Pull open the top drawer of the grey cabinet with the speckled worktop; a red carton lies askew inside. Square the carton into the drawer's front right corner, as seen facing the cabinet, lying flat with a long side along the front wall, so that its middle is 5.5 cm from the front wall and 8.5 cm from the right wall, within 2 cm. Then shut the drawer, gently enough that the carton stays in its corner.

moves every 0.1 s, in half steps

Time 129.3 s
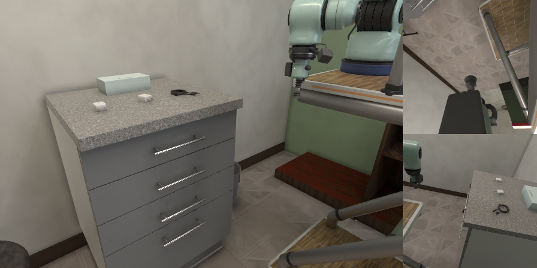C523 R565542409496599488592509539040e600406432

R502498500
R500500498500498500500
R494506499504490500500
R484514500510478499500
R472524499516466496500
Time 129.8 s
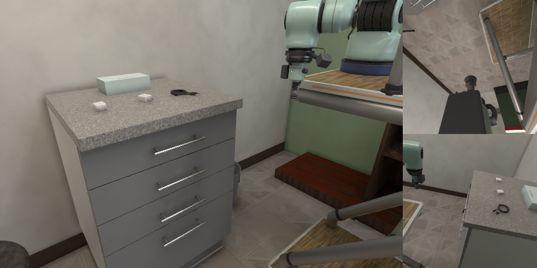C523 R563544409497600492588506547040e598408430

R460532500520452496500e453538489
R444540503526440495500e443548490
R429548511530432495500e435560488
R415552516534426495500e431570489
R402552522538424496500e429578493
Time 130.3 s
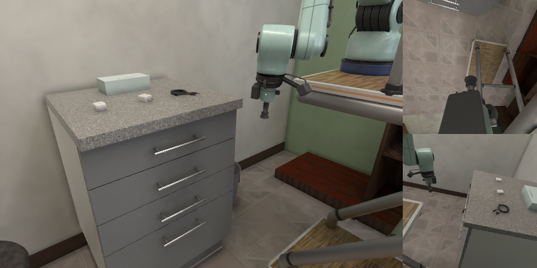C523 R543557412499598521540481590040e581423428

R390552525542422498500e429586497
R384550527544422500500e432590503
R384544527544428502500e438590506
R388538527545434504500e445588511
R396530524543442506500e453584515
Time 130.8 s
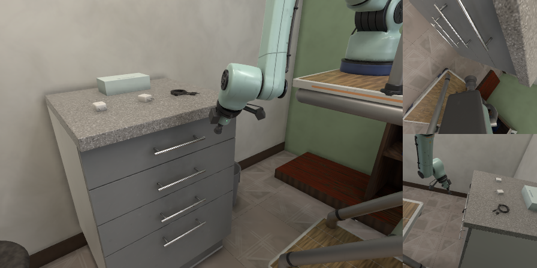C523 R511570420474581552478443579040e563447430

R409524519539450506500e461574514
R425518517535460507500e471564515
R445510513527470507500e479550512
R465506507518480504500e487534509
R482502504510490503500e492518505
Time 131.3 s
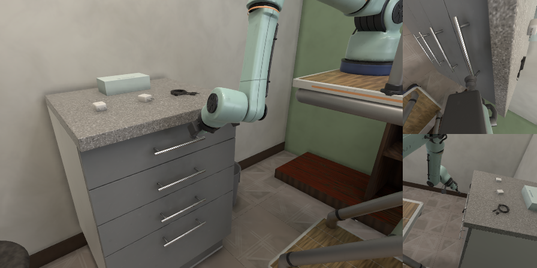C523 R495575424455566561461425553040e555464433

hold
hold
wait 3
R504496500
hold
R504496500
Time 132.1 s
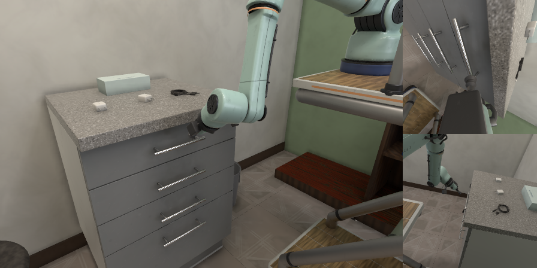C523 R494574424454564561461423551040e555464434

hold
hold
R497504506
R489510515
R478518526
R469524535
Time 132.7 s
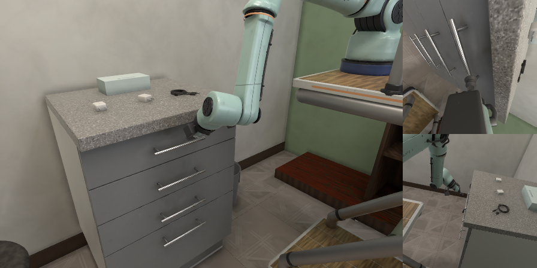C523 R490578428454564561461423551040e554467435

R466528542
R466530542
R471526535
R479524528
R486524521
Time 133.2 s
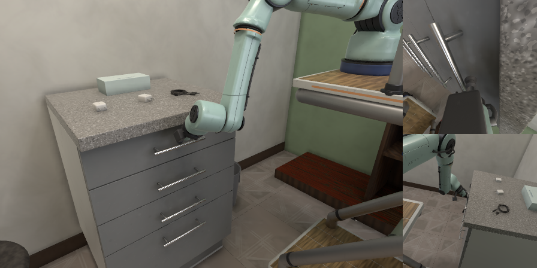C523 R482586438454564561461423551040e550475440

R491522515
R495518511
R497514506
R504508496
R515500485
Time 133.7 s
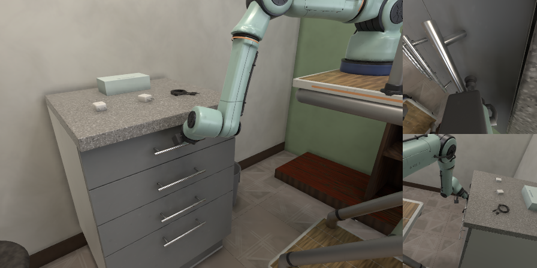C523 R481590440454564561461423551040e550480441

R523500472
R531504463
R541504450
R547504441500498498500e509498473
R552502433
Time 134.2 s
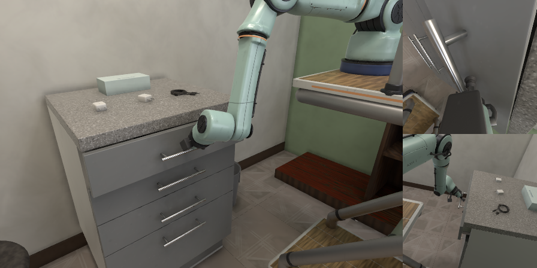C523 R489590429454565560460424552040e551479436

R561500422498500498500
R568502411496500498500
R571504409498500498500
R571502409498500498500
R572502411498502498500
